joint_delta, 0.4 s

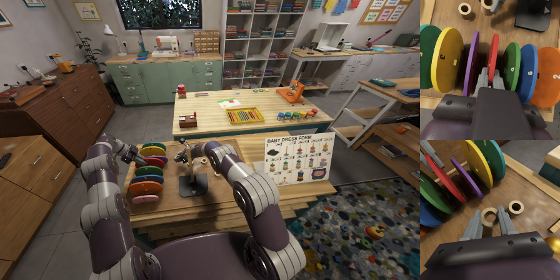R joints -18 49 43 43 -97 -31 -112, 619 109 79, 38 66 -65, 87 -50 0, 36. L joints 24 76 -4 42 -150 -82 57, 589 302 109, -1 -55 -84, -100 1 0, 13. Torso joints 642. Base. Camera 27 -9 782, 71 -11 -69, -14 -99 0

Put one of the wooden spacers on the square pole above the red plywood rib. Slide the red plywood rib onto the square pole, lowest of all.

R531353445651335440615490 L510365513602533497460487 B500500500
